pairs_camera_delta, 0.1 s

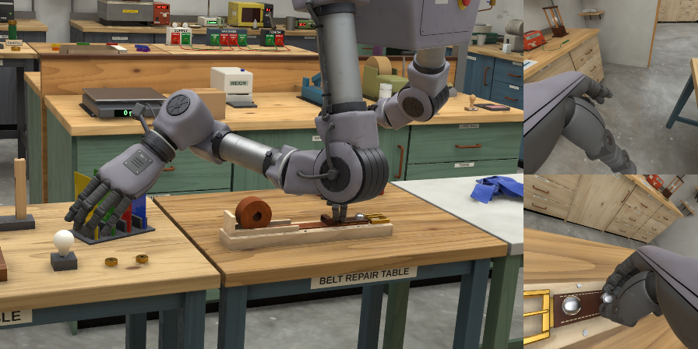R 204 102 2082, -4 96 27, -26 25 -93, 16, tips 14 31 124, 22 62 126, 5 64 125, -11 40 60, -27 38 55. L -280 62 1387, -48 76 43, 45 -21 87, 96, tips 15 12 123, 26 -105 124, 5 -106 125, -16 -106 122, -40 -102 103. Base. Camera 682, 6 -96 -26

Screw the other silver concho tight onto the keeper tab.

R: position x=+1 y=+0 z=-1 rotation rx=-1.7 ry=+27.6 rz=+8.0 grip=-15 thumb thumb_x=+2 thumb_y=+12 thumb_z=-3 index index_x=-1 index_y=-9 index_z=-3 middle middle_x=+0 middle_y=-5 middle_z=-2 ring ring_x=+0 ring_y=+1 ring_z=-3 little little_x=+0 little_y=+1 little_z=-1 | L: position x=+0 y=+0 z=+0 rotation rx=-0.1 ry=-0.1 rz=+0.0 | base forward=+0 left=+0 turn_left=+0.0
